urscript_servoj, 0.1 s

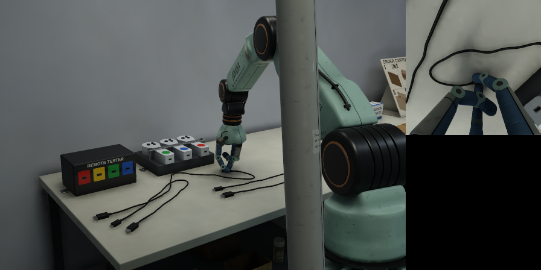R joints 18 46 73 4 52 -20, 567 -184 16, 0 1 -100, 100 1 0, 22, tips 0 28 102, 10 0 146, -8 17 145. Torso joints 258. Base. Camera -467 661 525, 78 -56 -29, -58 -82 1
servoj([0.3061, 0.8078, 1.2727, 0.0660, 0.9150, -0.3569])
rq_move(215)
set_thumb([0.000, 0.028, 0.102])
set_index([0.010, 0.000, 0.146])
set_middle([-0.008, 0.017, 0.145])
set_torso([0.258])
set_base([0.000, 0.000, 0.0000])

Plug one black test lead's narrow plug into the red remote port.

rq_move(245)
set_thumb([0.000, 0.028, 0.103])
set_index([0.004, 0.001, 0.144])
set_middle([0.000, 0.011, 0.140])
